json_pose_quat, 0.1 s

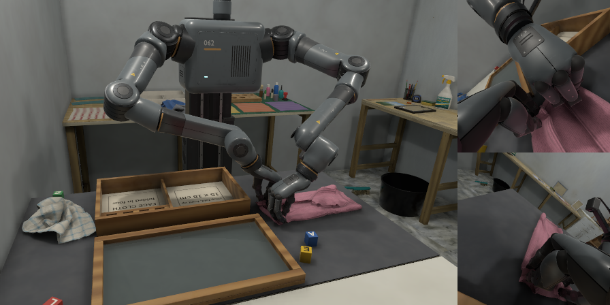R 409 49 20, 0 0 -100, 8 100 0, 0, tips 15 34 124, 24 49 125, 6 51 125, -13 48 121. L 503 52 20, 0 -1 -100, 0 100 -1, 3, tips 16 -35 124, 24 -55 125, 6 -54 125, -13 -48 121. Base. Camera 1278 -391 541, -88 31 -36, 32 95 4
{"right": {"position": [0.409, 0.049, 0.020], "rotation": [0.000, -0.041, -0.999, -0.001], "gripper": 0.000, "thumb": [0.015, 0.034, 0.124], "index": [0.024, 0.049, 0.125], "middle": [0.006, 0.051, 0.125], "ring": [-0.013, 0.048, 0.121]}, "left": {"position": [0.503, 0.052, 0.020], "rotation": [0.002, 0.001, 1.000, -0.006], "gripper": 0.003, "thumb": [0.016, -0.035, 0.124], "index": [0.024, -0.055, 0.125], "middle": [0.006, -0.054, 0.125], "ring": [-0.013, -0.048, 0.121]}, "base": [0.000, 0.000, 0.000]}

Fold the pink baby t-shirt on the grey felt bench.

{"right": {"position": [0.409, 0.049, 0.019], "rotation": [0.002, -0.042, -0.999, 0.000], "thumb": [0.020, 0.064, 0.112], "index": [0.023, 0.032, 0.117], "middle": [0.006, 0.042, 0.121]}, "left": {"position": [0.503, 0.054, 0.019], "gripper": 0.000, "thumb": [0.021, -0.065, 0.111], "index": [0.023, -0.038, 0.117], "middle": [0.006, -0.044, 0.120]}}
